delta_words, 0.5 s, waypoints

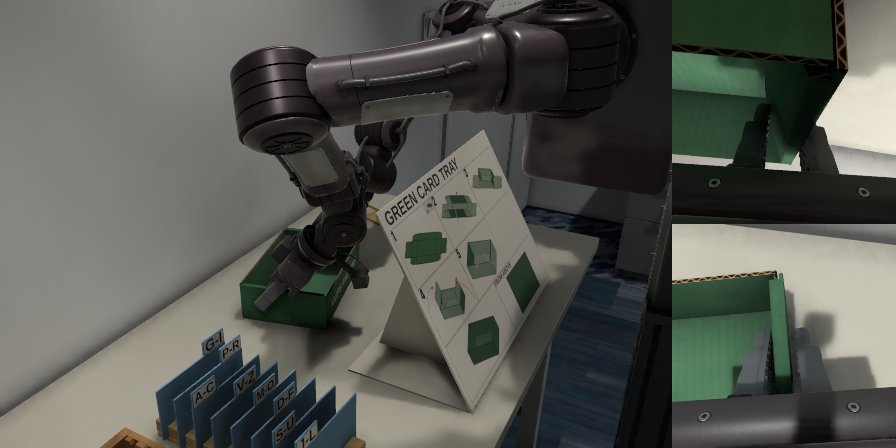R -62 582 1147, -60 78 17, 27 0 96, 17. L -120 571 940, -62 76 19, -27 2 -96, 21. Base. Camera 614, 0 42 91, 100 1 0

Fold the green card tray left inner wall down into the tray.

R down 8 away 1 tipaway 1 tipleft 2 L left 2 up 3 near 2 tipnear 1 close 13 B500500500
